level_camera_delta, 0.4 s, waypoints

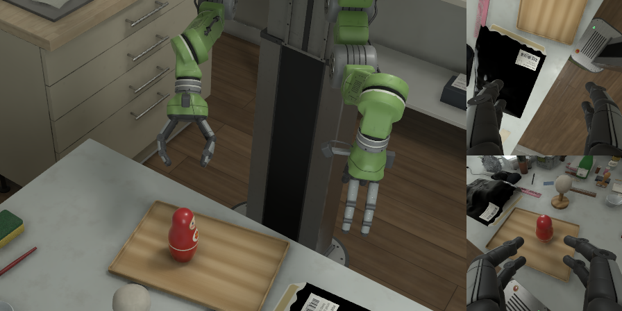R -55 1053 1215, 1 70 -71, -100 0 -1, 63, tips 18 -40 146, 18 39 146, -18 40 146, -18 -40 146. L 291 988 1029, -5 100 -3, 12 4 99, 126, tips 18 74 147, 18 -74 147, -18 -74 147, -18 74 147. Base. Camera 1247, 3 65 76, 100 -5 0

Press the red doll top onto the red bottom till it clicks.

done
